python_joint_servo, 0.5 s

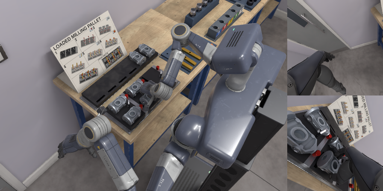R joints 9 86 -112 108 49 -99 103, 408 -69 61, -3 -34 -94, 99 -10 0, 48, tips 14 15 124, 23 78 125, 6 78 125, -10 43 56, -22 41 51. L joints 87 87 -60 107 72 -98 31, 403 439 271, -13 7 -99, -93 -35 10, 96, tips 15 12 123, 21 -106 124, 4 -106 125, -13 -107 122, -28 -104 102. Torso joints 614. Base. Camera -4 662 1215, 31 -50 -81, -83 -56 3
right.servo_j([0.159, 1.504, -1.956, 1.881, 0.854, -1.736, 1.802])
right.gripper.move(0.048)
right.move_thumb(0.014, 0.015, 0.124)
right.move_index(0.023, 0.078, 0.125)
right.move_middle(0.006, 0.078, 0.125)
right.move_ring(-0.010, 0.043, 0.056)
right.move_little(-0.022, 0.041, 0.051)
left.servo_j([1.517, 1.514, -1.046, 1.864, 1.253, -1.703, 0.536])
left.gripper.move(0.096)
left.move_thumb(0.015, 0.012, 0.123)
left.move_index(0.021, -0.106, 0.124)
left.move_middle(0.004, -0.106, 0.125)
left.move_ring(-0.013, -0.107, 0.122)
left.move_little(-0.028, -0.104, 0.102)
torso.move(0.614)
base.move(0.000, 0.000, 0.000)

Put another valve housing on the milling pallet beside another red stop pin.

right.servo_j([0.156, 1.476, -1.982, 1.864, 0.824, -1.720, 1.811])
right.gripper.move(0.034)
right.move_thumb(0.015, 0.027, 0.122)
right.move_index(0.023, 0.072, 0.124)
right.move_middle(0.006, 0.072, 0.124)
right.move_ring(-0.011, 0.043, 0.056)
right.move_little(-0.021, 0.041, 0.051)
left.servo_j([1.516, 1.514, -1.046, 1.864, 1.253, -1.703, 0.536])
